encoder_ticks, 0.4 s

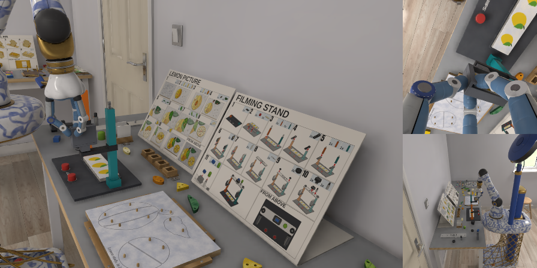R joints 38 31 -40 108 32 51 -92, 239 -405 191, 9 1 -100, 99 -5 9, 10, tips 0 -11 145, 12 7 146, -12 7 145. Torso joints 589. Base. Camera 79 -1246 476, 51 79 -33, 85 -53 4
2477,2400,1594,3277,2416,2631,1001,10,0,-11,145,12,7,146,-12,7,145,589,0,0,2048

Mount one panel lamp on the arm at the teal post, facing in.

2477,2402,1597,3280,2419,2625,999,0,0,5,136,-11,-5,129,9,-3,131,589,0,0,2048
